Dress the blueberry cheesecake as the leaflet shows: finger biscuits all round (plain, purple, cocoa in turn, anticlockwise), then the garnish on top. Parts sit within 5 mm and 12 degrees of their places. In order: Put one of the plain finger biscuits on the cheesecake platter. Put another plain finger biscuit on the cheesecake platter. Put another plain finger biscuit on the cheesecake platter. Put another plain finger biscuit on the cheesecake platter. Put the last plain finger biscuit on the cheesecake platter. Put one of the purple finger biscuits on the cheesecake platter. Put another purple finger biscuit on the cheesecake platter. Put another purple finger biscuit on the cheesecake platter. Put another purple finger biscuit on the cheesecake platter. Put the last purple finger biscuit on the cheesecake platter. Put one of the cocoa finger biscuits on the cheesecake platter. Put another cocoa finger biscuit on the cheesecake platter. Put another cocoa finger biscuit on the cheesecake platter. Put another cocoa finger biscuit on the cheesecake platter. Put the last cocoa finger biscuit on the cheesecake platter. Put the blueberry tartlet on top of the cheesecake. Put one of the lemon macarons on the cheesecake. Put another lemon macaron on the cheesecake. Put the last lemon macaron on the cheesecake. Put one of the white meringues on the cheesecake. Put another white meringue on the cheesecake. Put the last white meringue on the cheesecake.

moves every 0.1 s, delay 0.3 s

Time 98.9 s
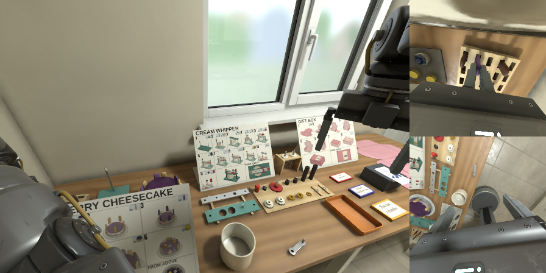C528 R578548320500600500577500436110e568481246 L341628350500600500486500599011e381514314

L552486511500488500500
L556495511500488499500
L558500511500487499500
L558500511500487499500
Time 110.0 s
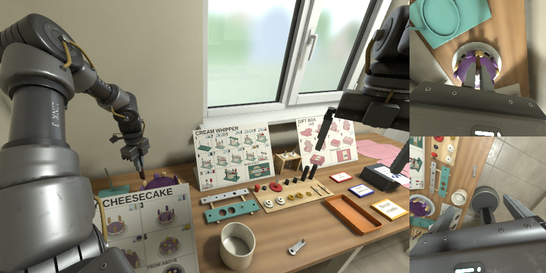C528 R578548320500600500577500436110e567481246 L437612391499600500533501594011e423501343

L539507524e524519520
L527511517e518517516
L514509509
hold
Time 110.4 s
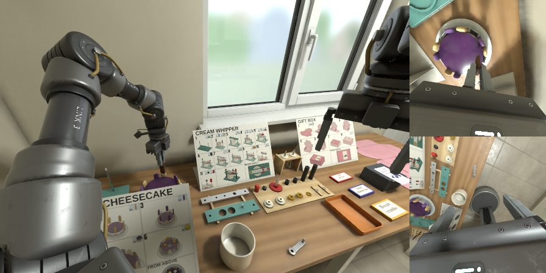C528 R578548320500600500577500436110e567481246 L455614401499600499533501594011e434508351

hold
hold
hold
hold
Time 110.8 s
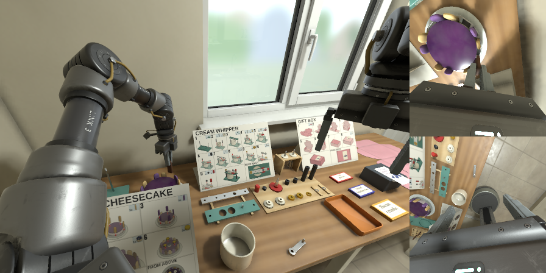C528 R578549320500600500577500436110e568481246 L459616404500600500533500594011e437510354

L499510502
L499521502
L499530501
L500532501
L500530500
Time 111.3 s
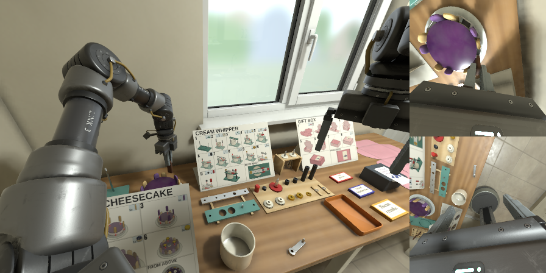C528 R578548320500600500577500436110e568481246 L459619404500600500533500594011e437513356

L500526500
L500519500
L500513500
L500507500
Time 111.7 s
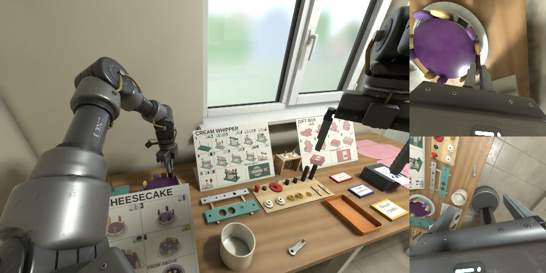C528 R578549320500600500577500436110e568481246 L459629404500600500533501594011e438518358

hold
L500500499
hold
hold
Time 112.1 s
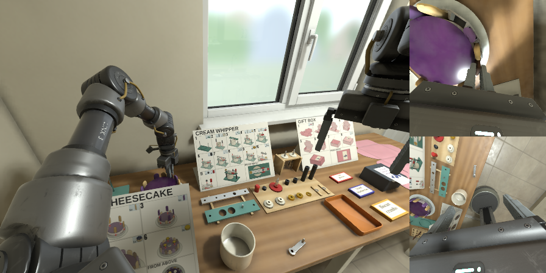C528 R578549320500600500577500436110e568481246 L459636405500600500533500594011e439523360

hold
L500500500500500500511
hold
hold
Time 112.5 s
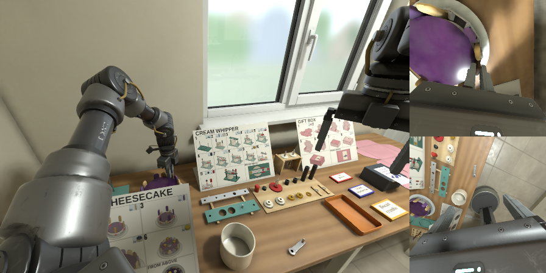C528 R578549320500600500577500436110e568481246 L459636404500600500533500594011e439523360

hold
L500497500
L500486500
L498475499
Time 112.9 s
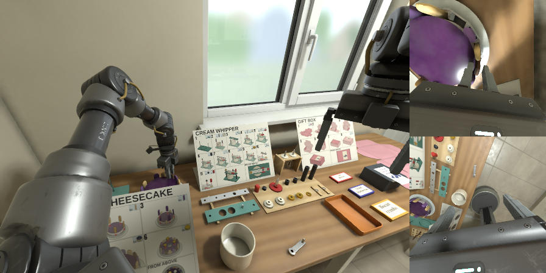C528 R578549320500600500577500436110e568481246 L459636405500600500533500594022e439523360

L488470493500498500500
L474475487500497500500
L459485480500495500500
L451494476500493500500
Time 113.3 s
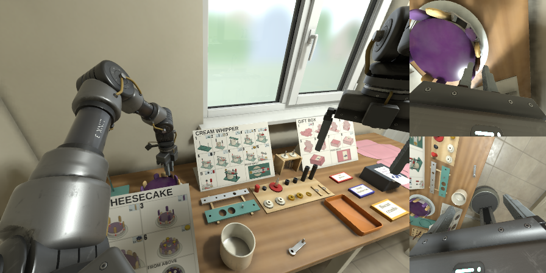C528 R578549320500600500577500436110e567481246 L457628404500600500533500595022e436517357

L447499473499492500500
L448500472499492500500
L448500471500492500500
L449500471500492501500
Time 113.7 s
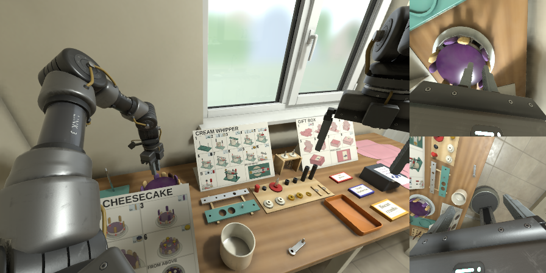C528 R578549320500600500577500436110e568481246 L440624395500600500524500597022e420513349

L449500471500492501500
L447500471499492501500
L447500472499492500500
L446500473500492500500
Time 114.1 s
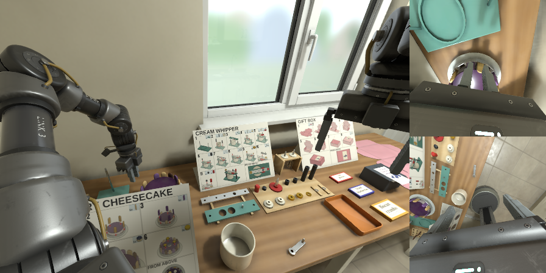C528 R578548320500600500577500436110e568481246 L419624384500600500514500599022e404512339

L447500475500492500500
L445500476500492501500
L445500478499492501500
L444500480500492501500
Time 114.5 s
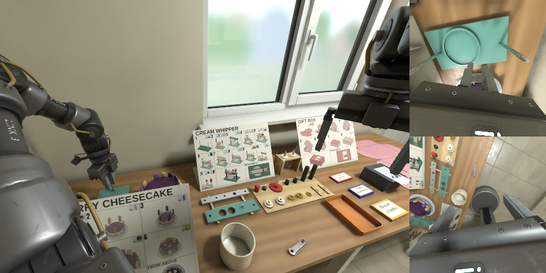C528 R578549320500600500577500436110e568481246 L398624373501600500503500600022e394509327

L444502483500493500500
L445506486500493500500
L457513490500495500500
L471518495500497501500
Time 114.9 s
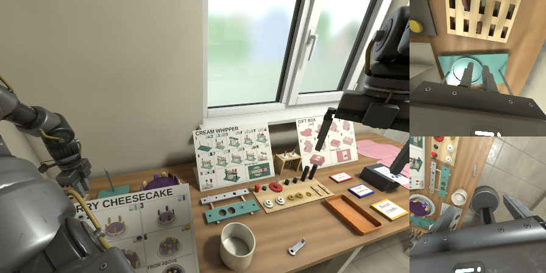C528 R578549320500600500577500436110e568481246 L379625366500600500493500600022e390509322

L486515498
L495506500
hold
hold
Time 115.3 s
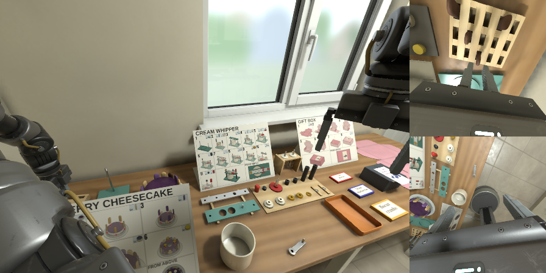C528 R578548320500600500577500436110e568481246 L364630362500600500487500599022e385514320

hold
hold
L500507500
L500514499500499500500
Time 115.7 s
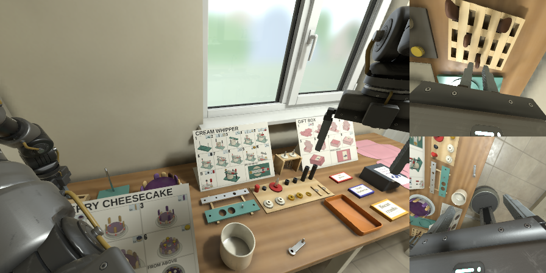C528 R578549320500600500577500436110e568481246 L363631362500600500487500599022e384515321

L500517499
L500515500
L500510500
L500505500
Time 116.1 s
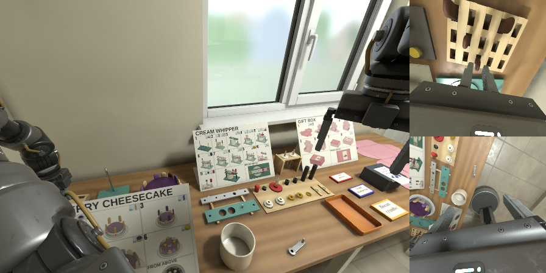C528 R578549320500600500577500436110e568481246 L363634362500600500486500599022e384517321

hold
hold
L501500499500500500488
hold
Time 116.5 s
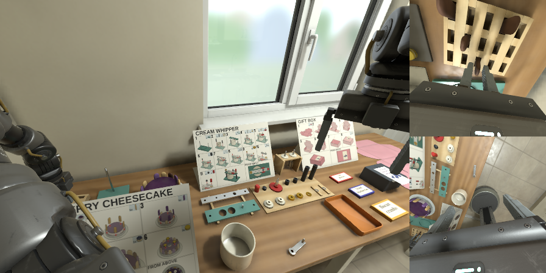C528 R578549320500600500577500436110e568481246 L363638362500600500486500599022e383520323

L500500500
hold
L500498500
L500487500
L500474500
L501458499500496500500e506473485
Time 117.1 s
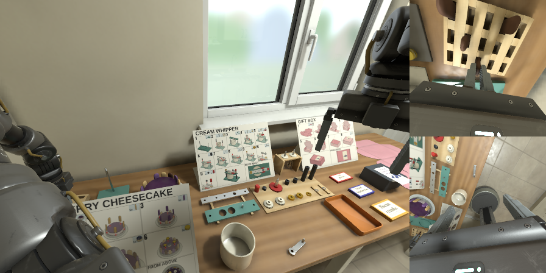C528 R578549320500600500577500436110e568481246 L363638362500600500486500599011e383520323

L504449500500492500500
L516452502500489500500
L531462505500487500500
L545477510500486499500
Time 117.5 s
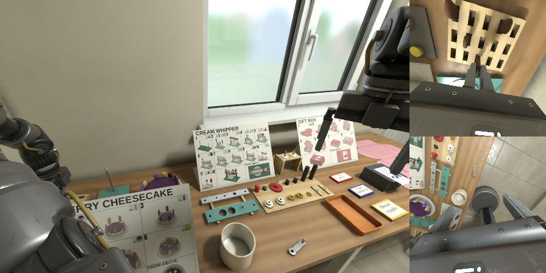C528 R578549320500600500577500436110e568481246 L363629362500600500485500599011e385514319

L551490515499486500500
L554498519499486500500
L553500522500485500500
L552500525500485499500
